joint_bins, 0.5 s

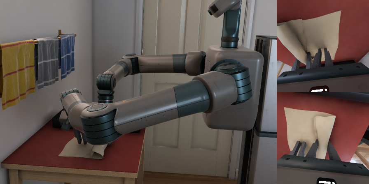R joints 85 25 -95 108 84 -77 -6, 542 -26 17, 0 14 -99, -100 0 0, 38. L joints 75 29 -85 93 93 -61 -30, 632 -7 20, 0 -53 -85, 100 0 0, 13. Torso joints 616. Base. Camera 272 1220 539, 10 -97 -23, -99 -11 3

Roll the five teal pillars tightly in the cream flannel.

128 128 128 128 128 128 128 76 126 129 128 129 127 130 127 14 128 128 128 128
